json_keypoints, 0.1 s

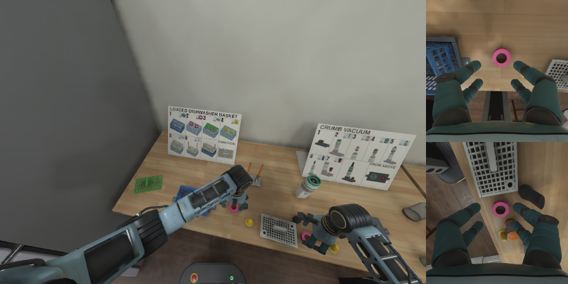R 257 -377 267, 0 0 -100, 90 -44 0, 52, tips 19 -34 131, 19 34 131, -19 34 131, -19 -34 131. L 378 -88 267, 0 0 -100, -19 -98 0, 53, tips 19 35 131, 19 -34 131, -19 -34 131, -19 34 131. Base. Head 0 47. Camera 132 -2 926, 68 0 -73, 0 -100 0
{"right": {"points": [256.3, -376.7, 386.7, 224.2, -361.0, 266.6, 289.2, -392.5, 266.8], "thumb": [18.6, -34.4, 130.8], "index": [18.6, 34.0, 130.8], "middle": [-18.6, 34.0, 130.8], "ring": [-18.6, -34.0, 130.8]}, "left": {"points": [377.3, -88.9, 386.5, 371.0, -124.0, 266.3, 384.6, -52.8, 266.7], "thumb": [18.6, 34.5, 131.3], "index": [18.6, -34.2, 131.1], "middle": [-18.6, -34.2, 131.1], "ring": [-18.6, 34.3, 131.1]}, "base": [0.0, 0.0, 0.000], "head": [0.000, 0.820]}

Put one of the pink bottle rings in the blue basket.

{"right": {"points": [256.3, -376.6, 386.7, 224.1, -360.9, 266.6, 289.5, -392.6, 266.9], "thumb": [18.6, -34.6, 130.4], "index": [18.6, 34.8, 130.7], "middle": [-18.6, 34.8, 130.7], "ring": [-18.6, -34.8, 130.7]}, "left": {"points": [378.2, -88.9, 385.9, 372.3, -122.5, 265.8, 385.2, -54.2, 266.1], "thumb": [18.6, 31.6, 131.3], "index": [18.6, -31.2, 131.1], "middle": [-18.6, -31.2, 131.1], "ring": [-18.6, 31.3, 131.1]}, "base": [-0.1, 0.1, 0.000], "head": [0.002, 0.820]}
